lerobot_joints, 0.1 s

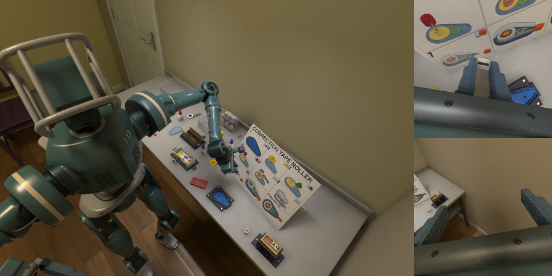R joints 11 84 39 128 -82 70 6, 398 -308 553, 83 38 -40, 49 -85 22, 110. L joints 46 78 -72 129 38 -86 -93, 368 392 136, 30 40 -87, 53 -83 -20, 19. Torso joints 472. Base. Camera 617 -203 1020, -39 56 -73, 82 57 0
{"right_j1.pos": 11.4, "right_j2.pos": 83.7, "right_j3.pos": 39.0, "right_j4.pos": 128.3, "right_j5.pos": -82.5, "right_j6.pos": 69.6, "right_j7.pos": 5.8, "right_grip.pos": 100, "left_j1.pos": 46.3, "left_j2.pos": 77.7, "left_j3.pos": -71.8, "left_j4.pos": 129.1, "left_j5.pos": 38.5, "left_j6.pos": -86.3, "left_j7.pos": -93.4, "left_grip.pos": 18, "t1.pos": 471.6, "forward.pos": 0.0, "left.pos": 0.0, "turn_left.pos": 0.0}

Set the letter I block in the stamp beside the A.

{"right_j1.pos": 11.5, "right_j2.pos": 83.8, "right_j3.pos": 38.9, "right_j4.pos": 128.2, "right_j5.pos": -82.4, "right_j6.pos": 69.5, "right_j7.pos": 5.8, "right_grip.pos": 100, "left_j1.pos": 52.5, "left_j2.pos": 70.1, "left_j3.pos": -74.3, "left_j4.pos": 123.7, "left_j5.pos": 40.6, "left_j6.pos": -85.4, "left_j7.pos": -100.7, "left_grip.pos": 12, "t1.pos": 471.1, "forward.pos": -0.1, "left.pos": -0.1, "turn_left.pos": 0.0}
